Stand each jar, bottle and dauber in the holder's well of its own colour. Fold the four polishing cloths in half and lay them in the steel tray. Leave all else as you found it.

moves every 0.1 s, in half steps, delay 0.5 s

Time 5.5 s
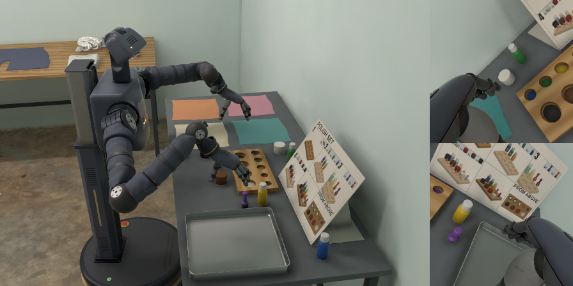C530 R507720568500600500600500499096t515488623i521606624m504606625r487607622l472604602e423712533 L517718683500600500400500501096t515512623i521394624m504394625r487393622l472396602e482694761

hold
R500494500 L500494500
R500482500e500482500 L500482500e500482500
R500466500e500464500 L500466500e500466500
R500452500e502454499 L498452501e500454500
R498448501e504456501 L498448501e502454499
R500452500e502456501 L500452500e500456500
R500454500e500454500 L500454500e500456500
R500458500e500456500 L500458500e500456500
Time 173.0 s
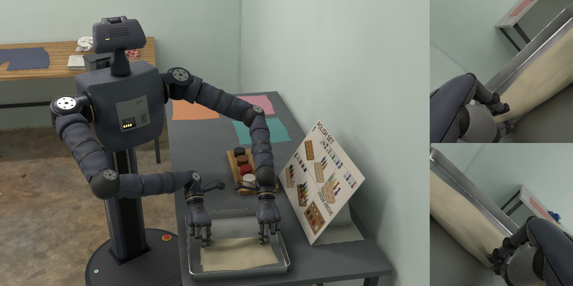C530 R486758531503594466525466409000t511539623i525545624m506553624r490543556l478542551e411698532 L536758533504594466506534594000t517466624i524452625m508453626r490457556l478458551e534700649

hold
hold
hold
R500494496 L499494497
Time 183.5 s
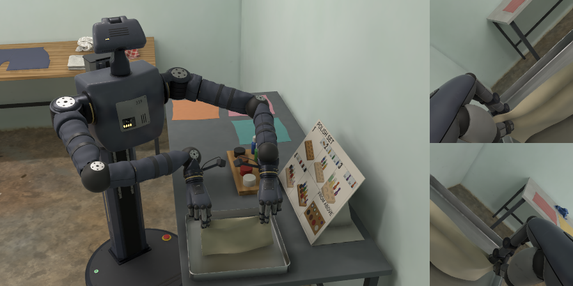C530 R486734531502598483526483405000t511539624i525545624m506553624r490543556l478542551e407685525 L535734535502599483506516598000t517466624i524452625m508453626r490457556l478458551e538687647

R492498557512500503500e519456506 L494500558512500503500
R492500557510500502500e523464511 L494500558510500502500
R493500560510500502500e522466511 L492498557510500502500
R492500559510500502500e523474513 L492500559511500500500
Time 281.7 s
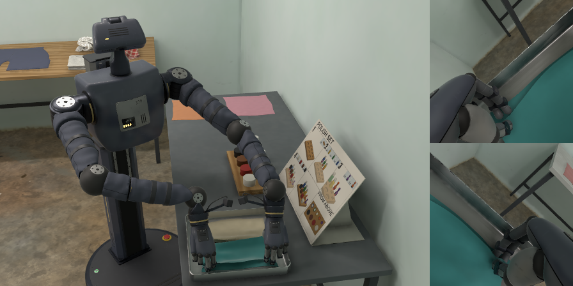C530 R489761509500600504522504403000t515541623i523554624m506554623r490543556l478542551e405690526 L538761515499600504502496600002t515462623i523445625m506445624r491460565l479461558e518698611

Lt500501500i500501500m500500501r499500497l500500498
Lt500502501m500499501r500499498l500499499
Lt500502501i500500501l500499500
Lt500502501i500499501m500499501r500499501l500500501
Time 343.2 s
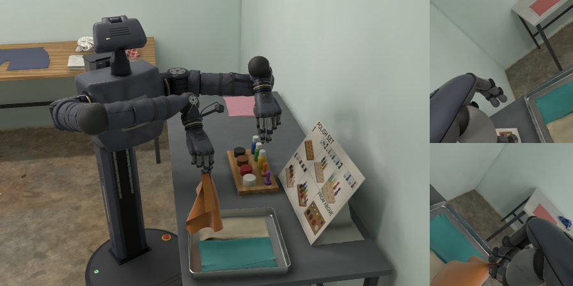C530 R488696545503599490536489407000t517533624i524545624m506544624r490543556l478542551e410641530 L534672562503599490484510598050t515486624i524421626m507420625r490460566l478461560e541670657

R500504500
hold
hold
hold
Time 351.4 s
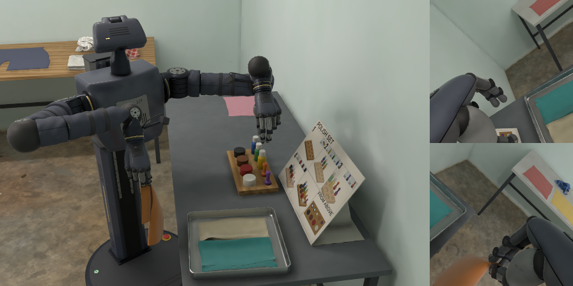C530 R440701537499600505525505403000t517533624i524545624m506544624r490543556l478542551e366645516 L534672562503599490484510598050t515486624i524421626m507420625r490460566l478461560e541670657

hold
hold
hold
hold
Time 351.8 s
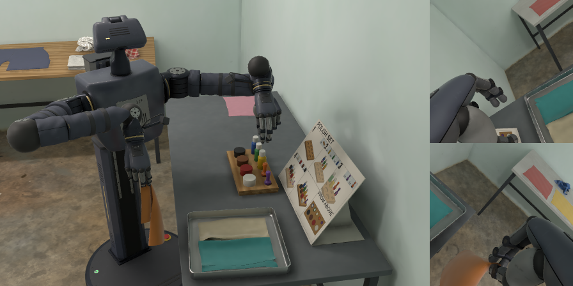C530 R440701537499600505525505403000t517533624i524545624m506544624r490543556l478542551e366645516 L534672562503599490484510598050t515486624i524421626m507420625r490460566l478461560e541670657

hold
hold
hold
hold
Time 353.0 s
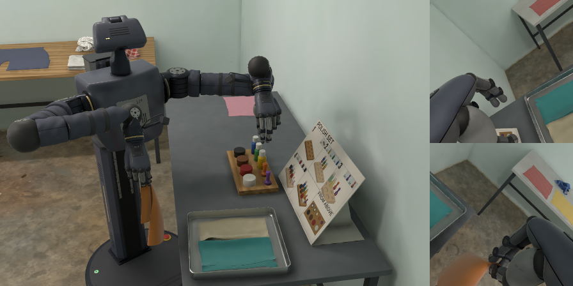C530 R440701537499600505525505403000t517533624i524545624m506544624r490543556l478542551e366645516 L534672562503599490484510598050t515486624i524421626m507420625r490460566l478461560e541670657

hold
hold
hold
hold
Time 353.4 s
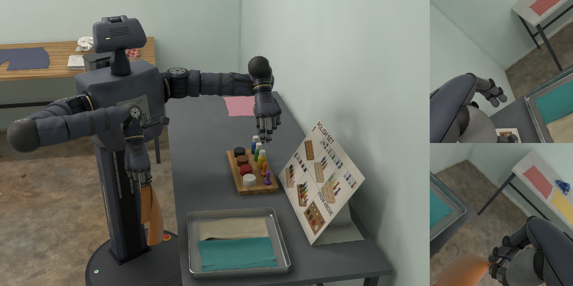C530 R440701537499600505525505403000t517533624i524545624m506544624r490543556l478542551e366645516 L534672562503599490484510598050t515486624i524421626m507420625r490460566l478461560e541670657

hold
R500490500
R499478502498500499500
R499466502
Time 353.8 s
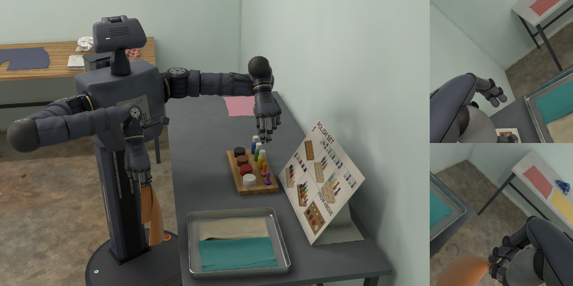C530 R440701537499600505525505403000t517533624i524545624m506544624r490543556l478542551e366645516 L534672562503599490484510598050t515486624i524421626m507420625r490460566l478461560e541670657

R501456503496498500500
R504448502496498500500
R505444504496498500500
R508442506494498500500
R513442505494498500500e505452519
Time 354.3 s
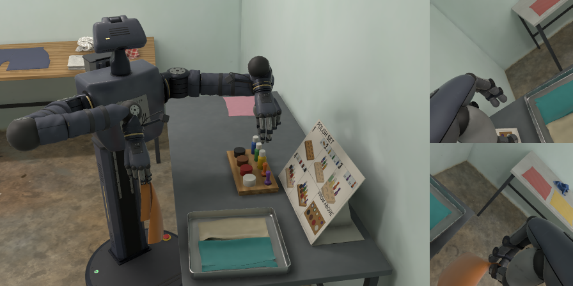C530 R440697537500600505525504403000t517533624i524545624m506544624r490543556l478542551e365643517 L534672562503599490484510598050t515486624i524421626m507420625r490460566l478461560e541670657

R521446507496496500500e510442528
R530452512496496500500e521452524
R540458514496496498500
R544462514496496498500
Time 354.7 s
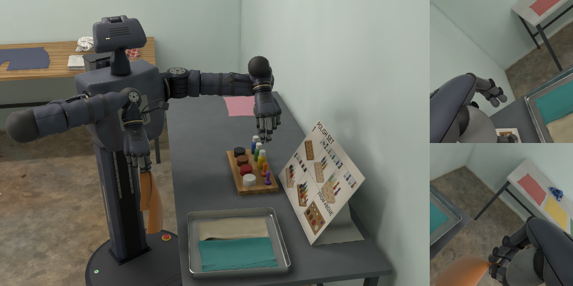C530 R441685538500600501526501403000t517533624i524545624m506544624r490543556l478542551e366637519 L534672562503599490484510598050t515486624i524421626m507420625r490460566l478461559e541670657

R548470515496496498500
R549476518496496498500
R553484519496496498500
R555490518496496498500
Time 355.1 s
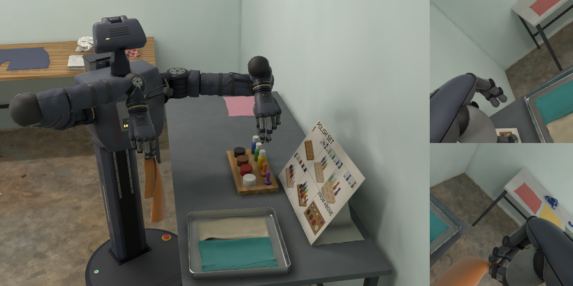C530 R447675540500600497529497404000t517533624i524545624m506544624r490543556l478542551e371628524 L533672562503599490484510598050t515486624i524421626m507420625r490460566l478461560e541670657

R557496519496494498500
R557498519e550490521
R554498520498496499500
R553496519498494499500
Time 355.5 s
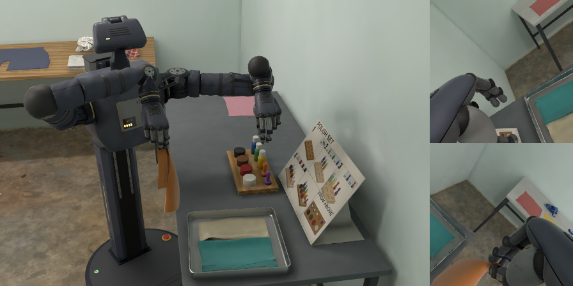C530 R458670544501600495532495405000t517533624i524545624m506544624r490543556l478542551e381624527 L534672562503599490484510598050t515486624i524421626m507420625r490460566l478461559e541670657

R547498517
R540500514499496497500
R530500510
R519498506498498499500
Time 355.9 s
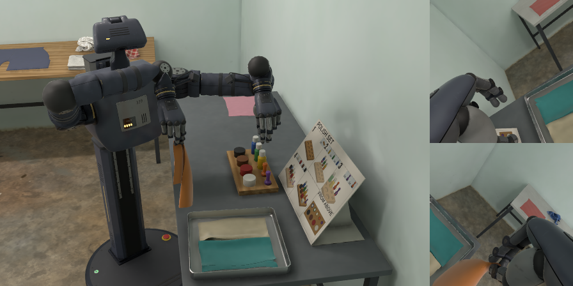C530 R470669548501600493535493406000t517533624i524545624m506544624r490543556l478542551e392622531 L534672562503599490484510598050t515486624i524421626m507420625r490460566l478461560e541670657

R509498504
hold
hold
R498500499
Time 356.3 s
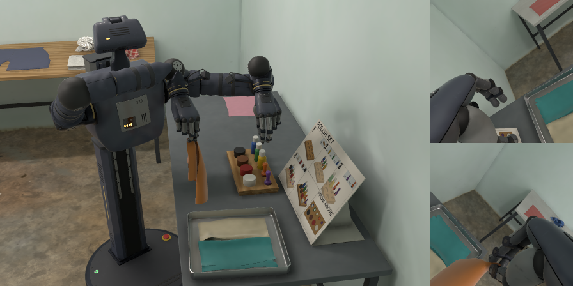C530 R479669551502600492537492408000t517533624i524545624m506544624r490543556l478542551e400622535 L534672562503599490484510598050t515486624i524421626m507420625r490460566l478461560e541670657

hold
hold
hold
hold
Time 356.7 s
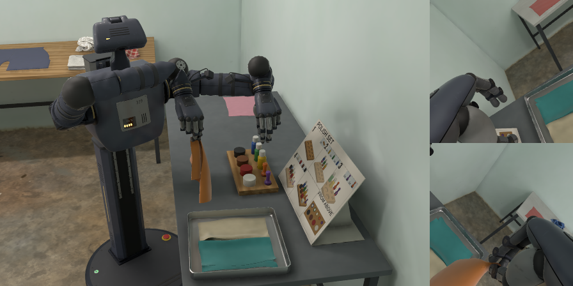C530 R480668551502600491538491408000t517533624i524545624m506544624r490543556l478542551e401622535 L534672562503599490484510598050t515486624i524421626m507420625r490460566l478461559e541670657

hold
hold
hold
hold
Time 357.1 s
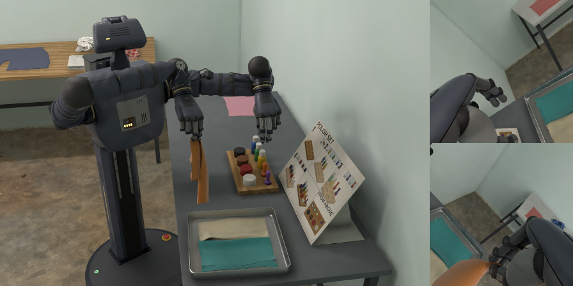C530 R480668551502600491538491408000t517533624i524545624m506544624r490543556l478542551e401622535 L534672562503599490484510598050t515486624i524421626m507420625r490460566l478461560e541670657

hold
hold
hold
hold
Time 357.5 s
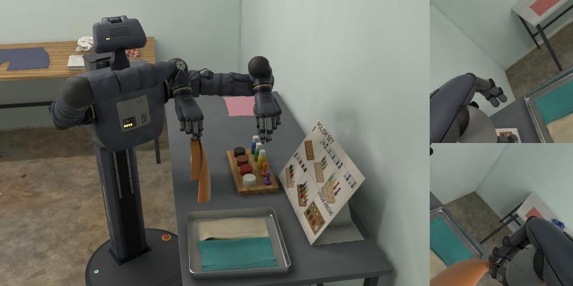C530 R480669551502600491538491408000t517533624i524545624m506544624r490543556l478542551e401622535 L534672562503599490484510598050t515486624i524421626m507420625r490460566l478461560e541670657

hold
hold
hold
hold
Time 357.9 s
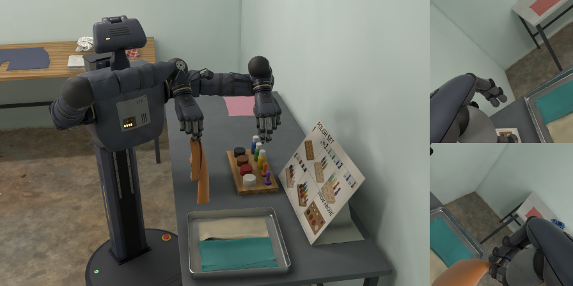C530 R480668551502600491538491408000t517533624i524545624m506544624r490543556l478542551e401622535 L534672562503599490484510598050t515486624i524421626m507420625r490460566l478461559e541670657

hold
hold
hold
hold
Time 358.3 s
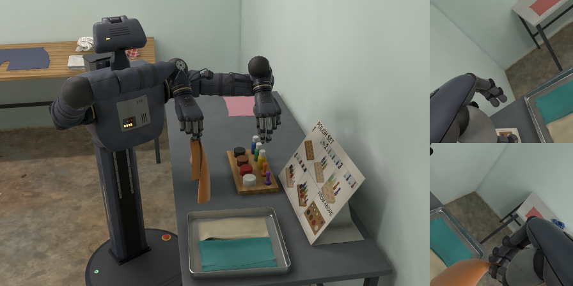C530 R480668551502600491538491408000t517533624i524545624m506544624r490543556l478542551e401622535 L534672562503599490484510598050t515486624i524421626m507420625r490460566l478461560e541670657

hold
hold
hold
hold
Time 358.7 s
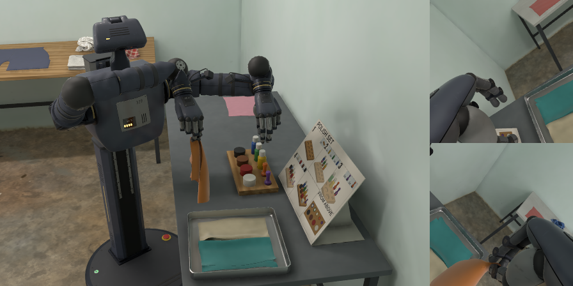C530 R480668551502600491538491408000t517533624i524545624m506544624r490543556l478542551e401622535 L534672562503599490484510598050t515486624i524421626m507420625r490460566l478461560e541670657

hold
hold
hold
hold
hold
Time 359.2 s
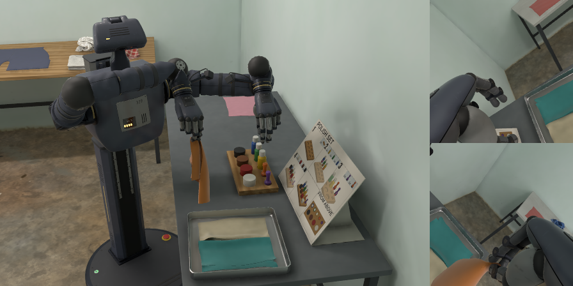C530 R480668551502600491538491408000t517533624i524545624m506544624r490543556l478542551e401622535 L534672562503599490484510598050t515486624i524421626m507420625r490460566l478461560e541670657

hold
B500500502
B500500506
B500500513
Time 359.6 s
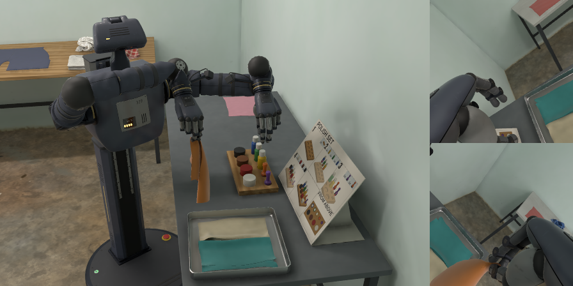C530 R480668551502600491538491408000t517533624i524545624m506544624r490543556l478542551e401622535 L534672562503599490484510598050t515486624i524421626m507420625r490460566l478461559e541670657

B500500520
R503500503 L503500503500498500500 B500500526
B500500532
B500500538
B500500543
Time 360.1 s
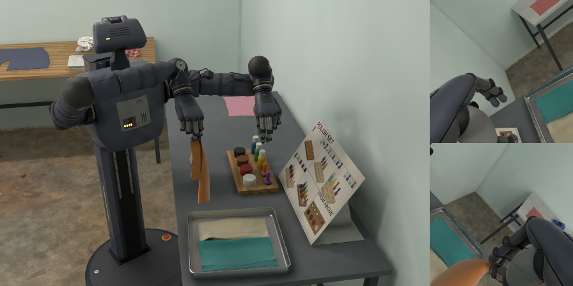C530 R481669552502600491539491408000t517533624i524545624m506544624r490543556l478542551e403622535 L534672563503599490483510598050t515486624i524421626m507420625r490460566l478461559e541670659

L499498502 B500500548
B500500553
L501500503 B500500558
L500500503 B500500562
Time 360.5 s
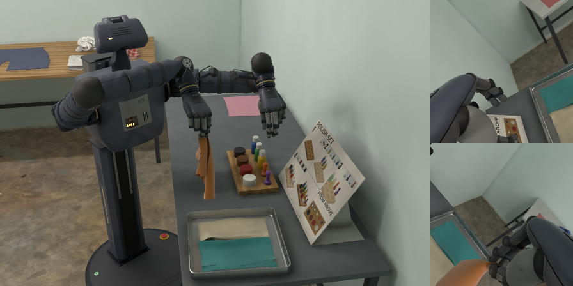C530 R489669559503600492546491412000t517533624i524545624m506544624r490543556l478542551e413622536 L541672574504599491474510596050t515486624i524421626m507420625r490460566l478461560e539670672

B500500566
B500500570
B500500574
R500498503 B500500577
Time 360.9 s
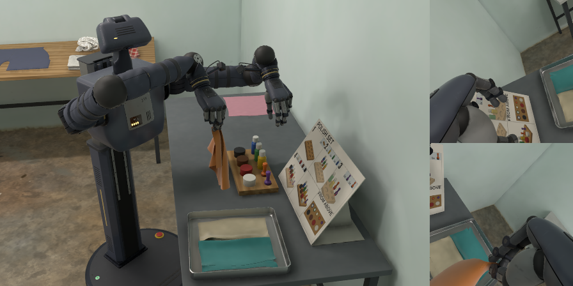C530 R500669573504600492559491420000t517533624i524545624m506543624r490543556l478542551e430622539 L549672595505599491460510591050t515486624i524421626m507420625r490460566l478461560e533670692

B500500579
L500500503 B500500582
B500500584
B500500585
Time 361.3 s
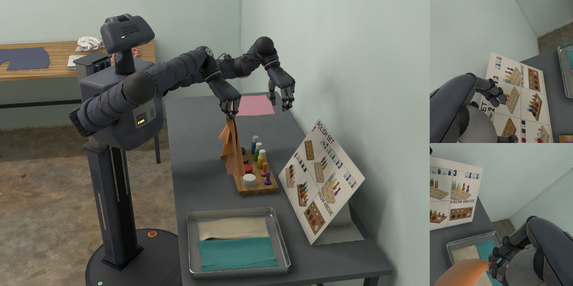C530 R512669594506600493574491433000t517533624i524545624m506543624r490543556l478542551e451622546 L556672626507599492443510582050t515486624i524421626m507420625r490460566l478461560e520670718

B500500586
B500500587
B500500588
B500500588
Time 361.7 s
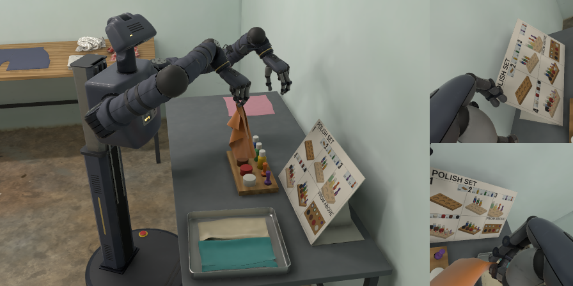C530 R521668621507600495588491452000t517533624i524545624m506543624r490543556l478542551e472622561 L556672663508599494425510566050t515486624i524421626m507420625r490460566l478461560e498670744

B500500587
B500500585
B500500584
B500500582
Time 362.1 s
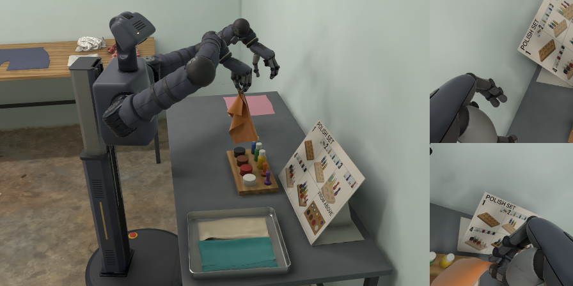C530 R523668652508600497597491476000t517533624i524545624m506543624r490543556l478542551e491622581 L546672701510599496411510544050t515486624i524421626m507420625r490460566l478461560e469670765

B500500579
B500500576
B500500573
R500500498 L500498498 B500500570
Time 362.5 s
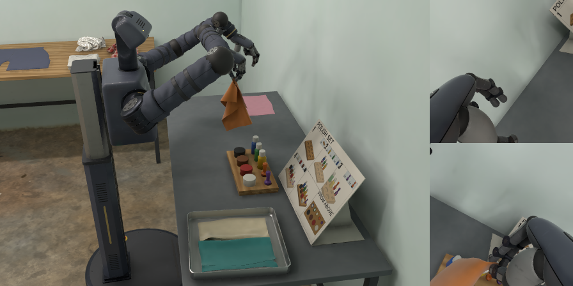C530 R517668682509600499600491502000t517533624i524545624m506543624r490543556l478542551e504622606 L526672736510599499403510520050t515486624i524421626m507420625r490460566l478461560e436670778

B500500566
B500500562
L501500498 B500500557
B500500552
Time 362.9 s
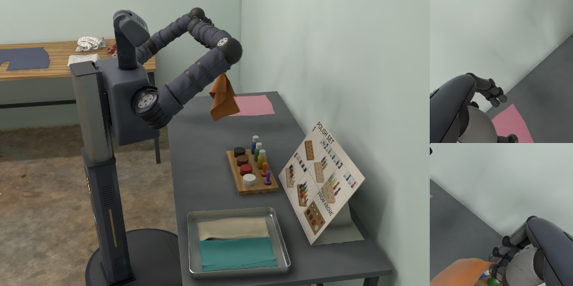C530 R504668707509600501596491525000t517533624i524545624m506543624r490543556l478542551e510622630 L501672762510599501401510497050t515486624i524421626m507420625r490460566l478461560e405670782

B500500547
B500500542
R502500497 L501500498 B500500536
B500500530
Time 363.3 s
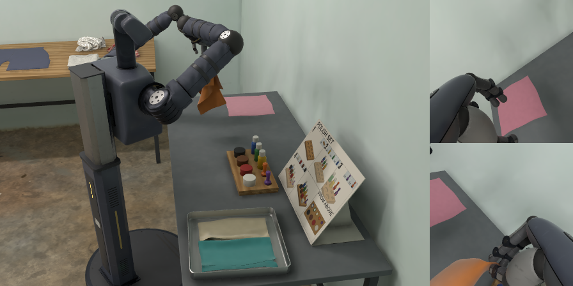C530 R490669726509600503590491543000t517533624i524545624m506543624r490543556l478542551e511622650 L477672778510599503403510478050t515486624i524421626m507420625r490460566l478461560e379670780

L504500498 B500500524
B500500519
B500500513
L501498498
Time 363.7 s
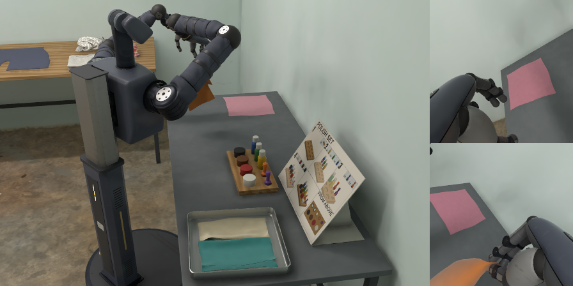C530 R478669737508600504583491555000t517533624i524545624m506543624r490543556l478542551e509622663 L458672787509599505407510465050t515486624i524421626m507420625r490460566l478461560e362670776

hold
hold
hold
L500500500
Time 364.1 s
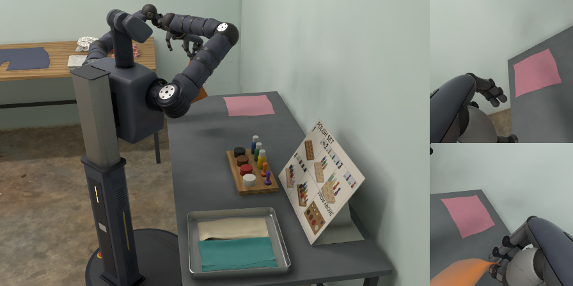C530 R472669741508600504579491560000t517533624i524545624m506543624r490543556l478542551e508622669 L448672790509599505409510459050t515486624i524421626m507420625r490460566l478461560e354670773

hold
hold
hold
hold
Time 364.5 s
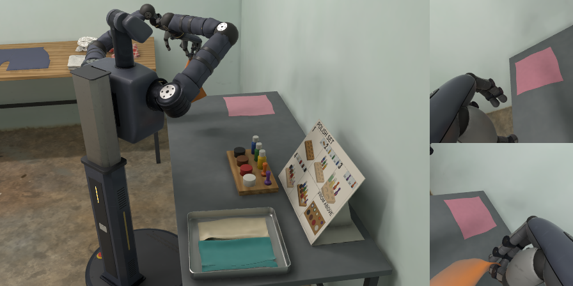C530 R471669742508600504579491561000t517533624i524545624m506543624r490543556l478542551e508622669 L448672790509599505410510458050t515486624i524421626m507420625r490460566l478461560e354670773

hold
hold
hold
hold
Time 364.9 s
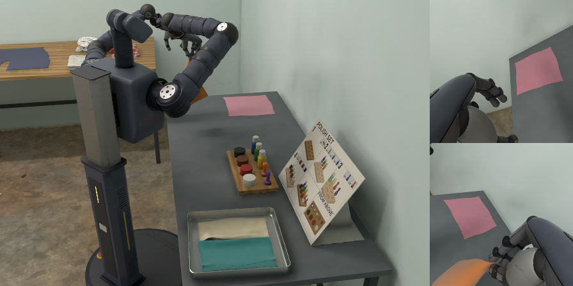C530 R471669742508600504579491561000t517533624i524545624m506543624r490543556l478542551e508622669 L448672790509599505410510458050t515486624i524421626m507420625r490460566l478461560e354670773

hold
hold
hold
hold
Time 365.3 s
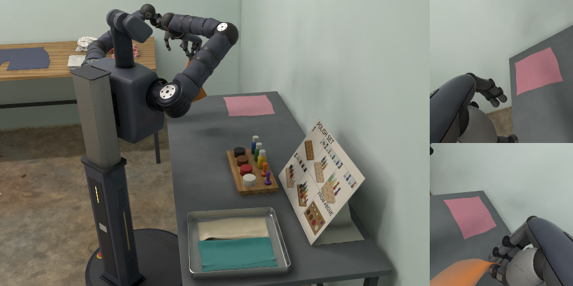C530 R471669742508600504579491561000t517533624i524545624m506543624r490543556l478542551e508622669 L448672790509599505410510458050t515486624i524421626m507420625r490460566l478461560e354670773

hold
hold
hold
hold
